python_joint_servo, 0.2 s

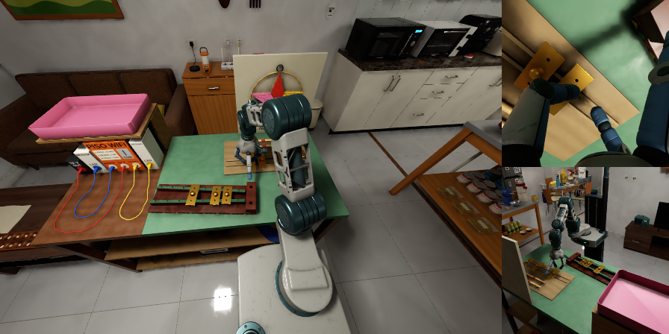R joints 1 -20 26 103 1 49 -72, 609 125 76, 4 1 -100, 0 100 1, 29, tips 0 -24 158, 124 0 138, 0 24 157, -124 0 138. Torso joints 578. Base. Camera 17 157 726, 64 -5 -77, -8 -100 0
arm.servo_j([0.015, -0.343, 0.455, 1.797, 0.009, 0.847, -1.250])
arm.gripper.move(0.029)
arm.move_thumb(0.000, -0.024, 0.158)
arm.move_index(0.124, 0.000, 0.138)
arm.move_middle(0.000, 0.024, 0.157)
arm.move_ring(-0.124, 0.000, 0.138)
torso.move(0.578)
base.move(0.000, 0.000, 0.000)

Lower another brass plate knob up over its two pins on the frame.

arm.servo_j([0.037, -0.317, 0.527, 1.699, 0.017, 0.852, -1.319])
arm.move_thumb(0.000, -0.023, 0.157)
arm.move_ring(-0.123, 0.000, 0.139)
